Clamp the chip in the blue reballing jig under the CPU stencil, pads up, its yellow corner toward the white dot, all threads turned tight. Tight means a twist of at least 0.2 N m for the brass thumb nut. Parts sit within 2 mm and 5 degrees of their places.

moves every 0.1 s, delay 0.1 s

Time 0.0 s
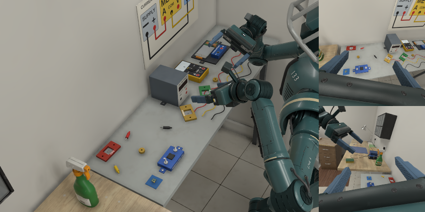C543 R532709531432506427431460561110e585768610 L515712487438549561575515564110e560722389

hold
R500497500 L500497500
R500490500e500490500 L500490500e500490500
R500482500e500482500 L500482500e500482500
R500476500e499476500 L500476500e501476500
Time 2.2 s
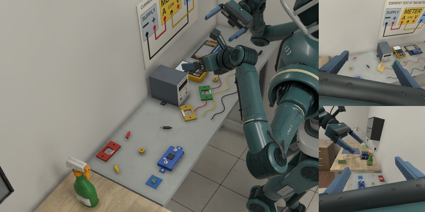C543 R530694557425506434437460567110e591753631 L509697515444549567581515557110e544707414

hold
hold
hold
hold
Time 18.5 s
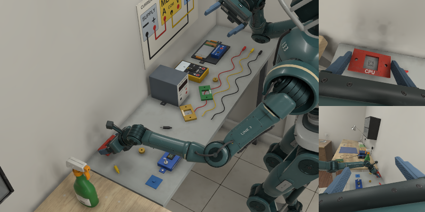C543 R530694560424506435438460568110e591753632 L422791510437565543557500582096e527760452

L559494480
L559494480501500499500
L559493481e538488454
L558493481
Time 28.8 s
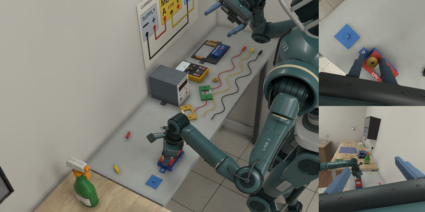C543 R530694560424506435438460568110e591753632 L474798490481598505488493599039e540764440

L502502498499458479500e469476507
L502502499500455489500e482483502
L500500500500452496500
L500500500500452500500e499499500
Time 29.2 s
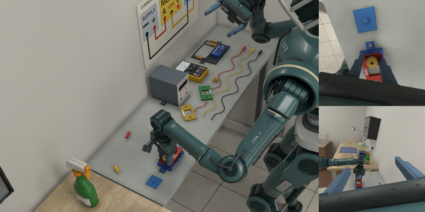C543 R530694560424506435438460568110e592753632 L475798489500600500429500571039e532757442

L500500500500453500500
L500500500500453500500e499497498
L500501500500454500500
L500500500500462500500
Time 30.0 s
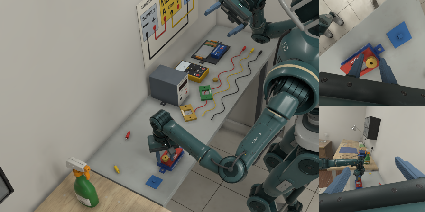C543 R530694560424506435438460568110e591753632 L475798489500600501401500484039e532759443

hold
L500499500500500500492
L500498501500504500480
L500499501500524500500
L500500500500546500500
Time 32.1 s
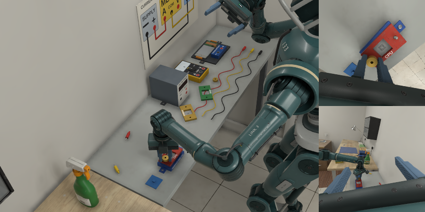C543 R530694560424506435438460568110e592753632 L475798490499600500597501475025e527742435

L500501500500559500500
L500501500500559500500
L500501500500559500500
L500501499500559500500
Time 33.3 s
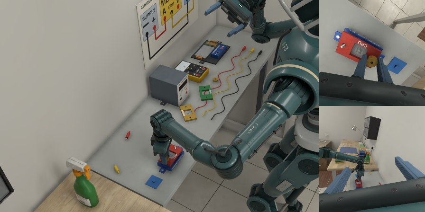C543 R530694560424506435438460568110e592753632 L475798490500600500484500401030e526738434

L500500500500440500500
L500499501500440500500
L500500501500440500500
L500500500500439500500
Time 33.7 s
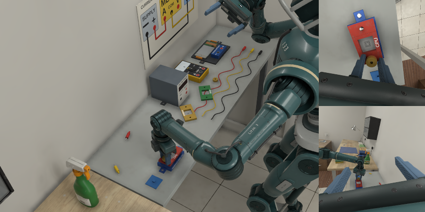C543 R530694560424506435438460568110e592753632 L475798490500600500566500425031e526740435

L500500500500439500500
L500500500500439500500e502508502
L500500500500440500500
L500500500500440500500
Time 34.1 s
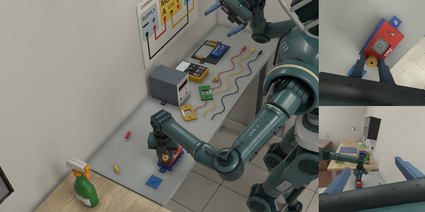C543 R530694560424506435438460568110e591753632 L475798490500600501600500503031e527743435

L500499500500439500500
L500500500499439500500
L499500500499440500500
L500500500500440500500
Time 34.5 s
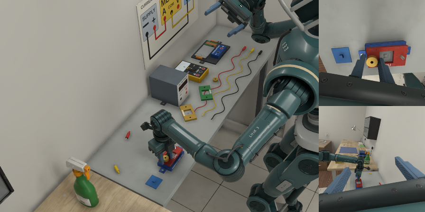C543 R530694560424506435438460568110e591753632 L475798490500600500561500579031e528745436

L500500500500439500500e504510503
L500500500500439500500
L500500500500440500500
L500500500499439500500
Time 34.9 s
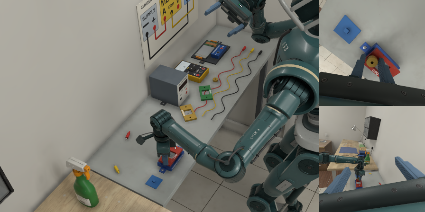C543 R530694560424506435438460568110e592753632 L475798490500600501478499598031e529749437

L500500500499439500500
L500500501500440500500
L500499500500440500500e504513507
L500500500500439500500
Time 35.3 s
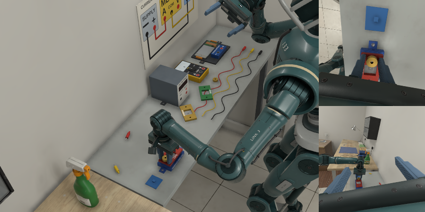C543 R530694560424506435438460568110e592753632 L475798490500600500411500545031e531753440

L500500500500439500500
L500500500500448500488
L500500500500489500500
L500500500499534500500
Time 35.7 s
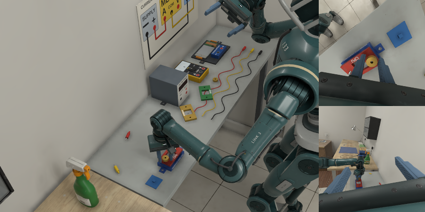C543 R530694560424506435438460568110e592753632 L475798490500600501401500487031e532757442

L499500500499557500500
L500500500500561500500
L500500500501561500500e498490493
L500500500501561500500
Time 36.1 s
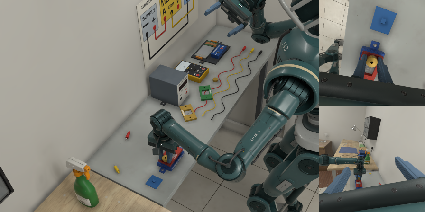C543 R530694560424506435438460568110e592753632 L475798490500600500425500566025e530752439

L500500500500562500500
L500500500500562500494
L500500500500561500500
L500500500500561500500
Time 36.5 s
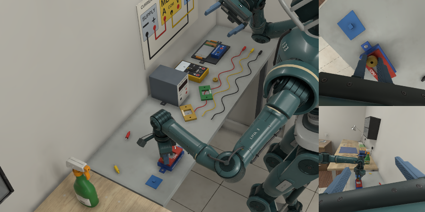C543 R530694560424506435438460568110e592753632 L475798490500600500504500600025e529747437

L500500500500562500500
L500500500500562500500
L500500500500562500500
L500500500500562500500
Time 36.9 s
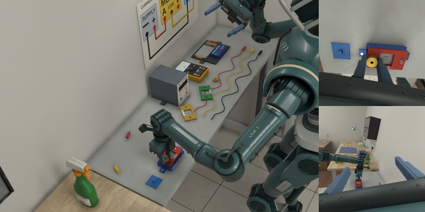C543 R530694560424506435438460568110e592753632 L475798490500600500581500559025e527744436

L500500500500562499500
L500500500500561499500
L500500500501561500500e500498499
L500500500501562500500
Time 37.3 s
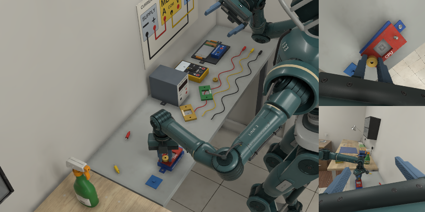C543 R530694560424506435438460568110e592753632 L475798490500600500596500474025e527742435

L500500500500562500500
L500500500500561500500
L500500500500561500500
L500500499500562500500
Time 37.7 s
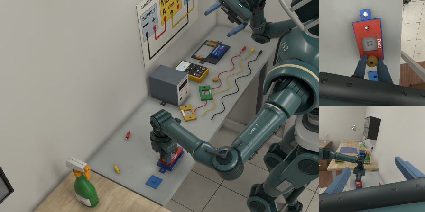C543 R530694560424506435438460568110e592753632 L475798490500600500540500408025e526740435

L500500499500562500500
L500500500500558500500
L500500500500537500500
hold
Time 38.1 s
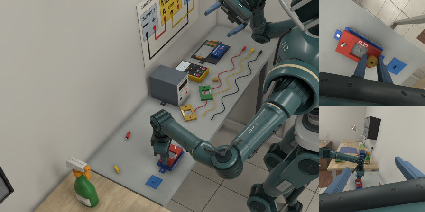C543 R530694560424506435438460568110e592753632 L475798490500600500465500406025e526738434

L500500499500502500500
hold
L500500499500496500510
L500500500500475500506
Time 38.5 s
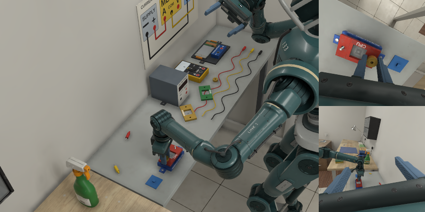C543 R530694560424506435438460568110e592753632 L475798490500600500465500406025e526738434

L500500500500452500500
L500500500500441500500
L500500500500439500500
L500500501500439500500
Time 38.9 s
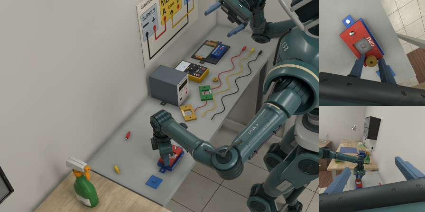C543 R530694560424506435438460568110e592753632 L475798490500600500541500409034e526739435

L501500501500438500500
L500500500500438500500
L500500500500438500500
L500500500500439500500
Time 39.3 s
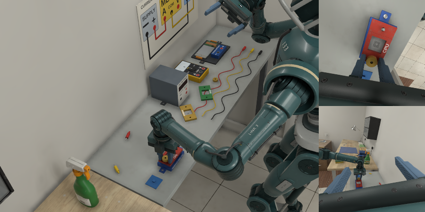C543 R530694560424506435438460568110e592753632 L475798490500600500597500475031e527741435

L500500500500439500500e502509503
L500500500500438500500
L500500500500438500500
L500499500499439500500
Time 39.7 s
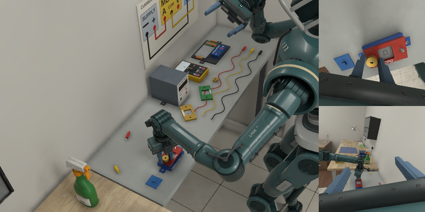C543 R530694560424506435438460568110e592753632 L475798490500600501580500560031e528744436

L500500500500439500500
L500501500500439500500
L500500500500438500500
L500499500500438500500
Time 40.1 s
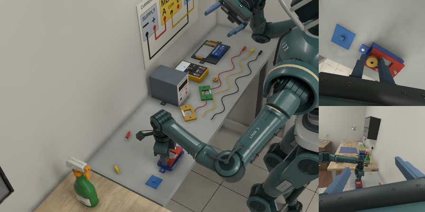C543 R530694560424506435438460568110e592753632 L475798490500600501503499600031e529747437

L500500500499439500500e503512505
L499500500499439500500
L500500500500439500500
L500499500500438500500
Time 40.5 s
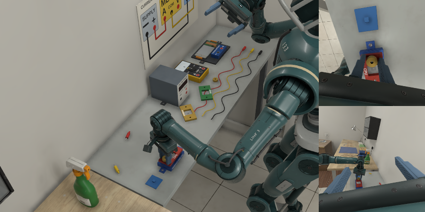C543 R530694560424506435438460568110e591753632 L475798490500600500424500565031e530752439

L500500500500438500500
L500500500500438500500
L500500500500447500488e505514509
L500500500500488500500
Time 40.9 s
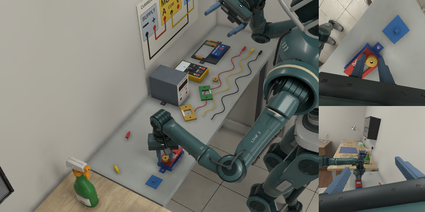C543 R530694560424506435438460568110e591753632 L475798490500600500401500485027e532757442

L500500500500533500500
L500501500500557500500
L500501500500562500500
L500501500500562500500
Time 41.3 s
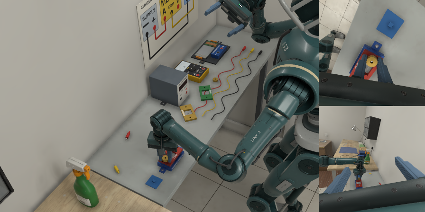C543 R530694560424506435438460568110e592753632 L475798490500600501412500548025e530753439

L500501500500562500500
L500501500500562500500
L500501500500562500500
L500501500500561500500
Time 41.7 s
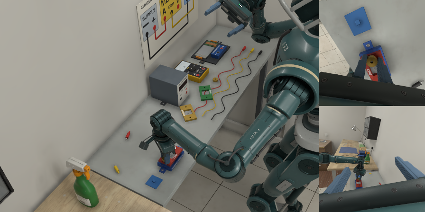C543 R530694560424506435438460568110e592753632 L475798490500600500483500598025e529748437

L500501500500561500500
L500501500500562500500
L500501500500562500500e499496498
L500501500500562500500
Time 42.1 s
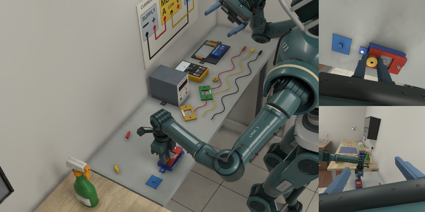C543 R530694560424506435438460568110e592753632 L475798490500600500566500575025e528744436

L500501499500562500500
L500501499500561499500
L500501499500561499500
L500501500500562500500
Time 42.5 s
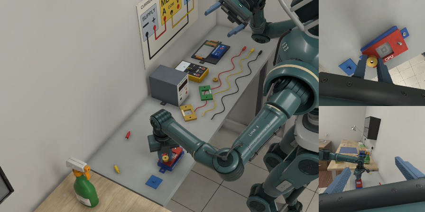C543 R530694560424506435438460568110e591753632 L475798490500600500600500495025e527742435

L500501500500562500500
L500501500500561500500
L500501500500561500500
L500501499500562499500
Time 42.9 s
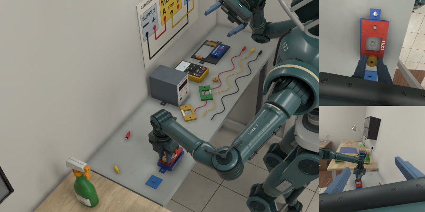C543 R530694560424506435438460568110e591753632 L475798490499600500559500419025e526740435

L500501499500562499500
L500501500500561500500
L500501500500557500500
L500501500500537500500
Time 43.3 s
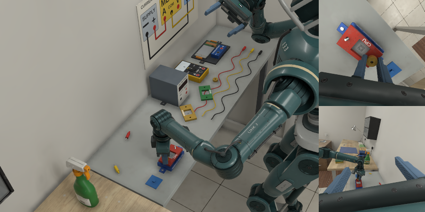C543 R530694560424506435438460568110e591753632 L475798490500600500476500403025e526738434

L500501499500515500500
hold
hold
L500501500500474500510
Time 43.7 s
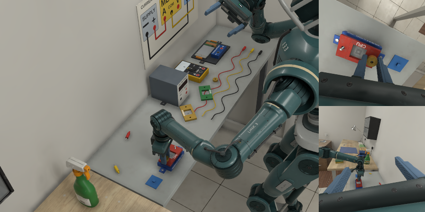C543 R530694560424506435438460568110e591753632 L475798490500600500463500407025e526737434

L500501500500449500506
L500501500500438500500
L500500500500439500500
L500500500500439500500
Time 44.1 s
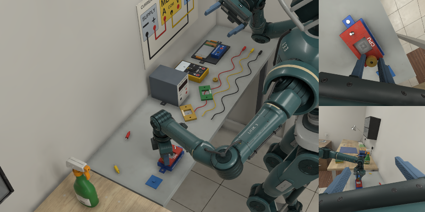C543 R530694560424506435438460568110e591753632 L475798490500600500540500409031e526739434

L500499500500438500500e503509502
L500499500500438500500
L500500500500438500500
L499500500500439500500
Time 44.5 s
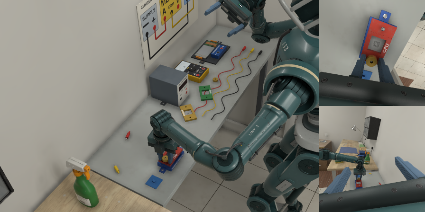C543 R530694560424506435438460568110e592753632 L475798490500600501597500475031e527742435

L500500500500439500500
L500500501499439500500
L500500501499438500500
L500500500500438500500
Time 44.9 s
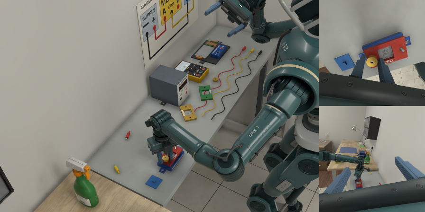C543 R530694560424506435438460568110e592753632 L475798490500600500580500560031e528744436

L500500500500439500500
L500500500500438500500
L500500500499438500500
L500500500499438500500
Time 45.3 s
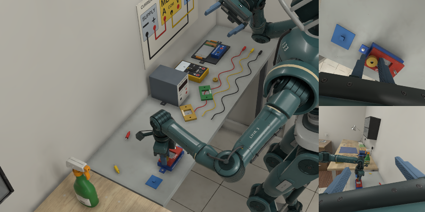C543 R530694560424506435438460568110e592753632 L475798490500600500503500600031e529747437

L500500500500439500500
L500500500500439501500
L500499500500439500500e504513506
L500500500500438500500
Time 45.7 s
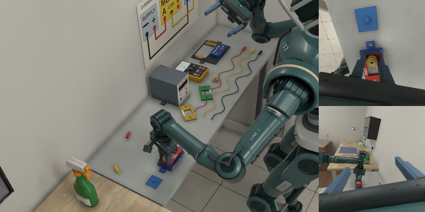C543 R530694560424506435438460568110e592753632 L475798490500600501424499565031e530751438

L500500500500438500500
L500500500499439500500
L500500500500447500488
L500500500500488500500
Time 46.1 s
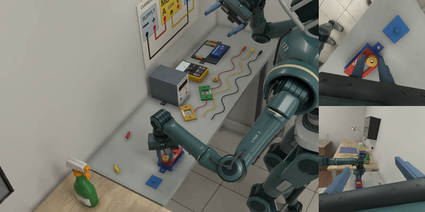C543 R530694560424506435438460568110e592753632 L475798490500600500401500485026e532756441

L500500500500533500500
L500500500500557500500
L500500500500562500500
L500500500500562500500
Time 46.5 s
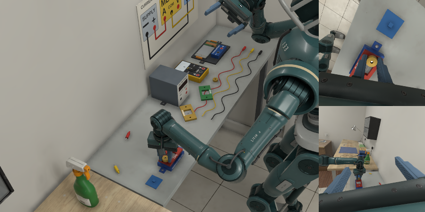C543 R530694560424506435438460568110e592753632 L475798490500600500412499548025e530752439

L500500500500562500500e497492497
L500500500500561500500
L500500500500562500500
L501500500500562500500
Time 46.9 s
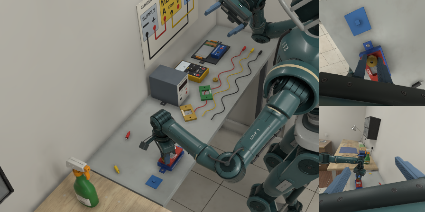C543 R530694560424506435438460568110e592753632 L475798490500600501483499599025e529748437

L501500500500561500500
L501500500500561500500
L501501500500562500500
L501501499500562500500
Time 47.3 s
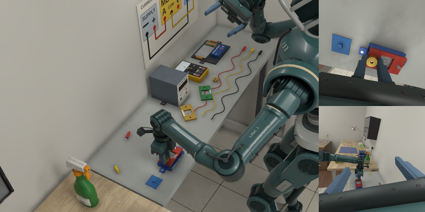C543 R530694560424506435438460568110e592753632 L475798490500600501566500575025e528744436

L501501499500561500500
L500501499500562500500
L500501499500562500500
L500501499500561500500
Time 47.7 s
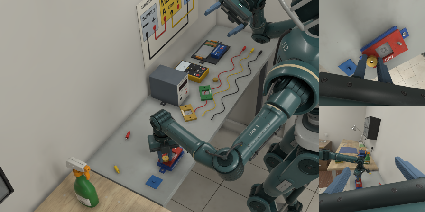C543 R530694560424506435438460568110e592753632 L475798490500600501600500495025e527741435

L500501499500561500500
L500501499500561500500
L500501499500562500500
L500501499500562500500
